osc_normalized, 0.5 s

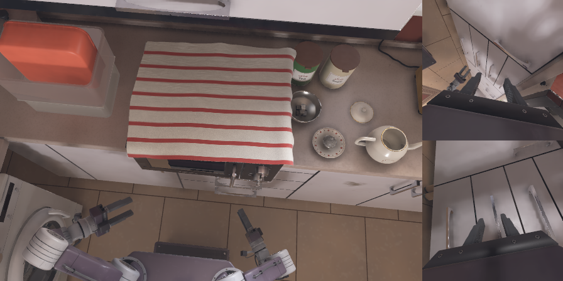R 382 -224 446, 85 52 -4, 4 0 100, 45. L 316 229 776, 55 -72 -42, 58 -3 82, 60. Camera 158 -109 2122, 32 4 -95, 10 -99 0

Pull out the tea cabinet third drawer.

[0.381, -0.094, -0.002, -0.002, 0.002, 0.031, 0.19, 0.000, 0.000, 0.000, 0.000, 0.000, 0.000, -0.10]
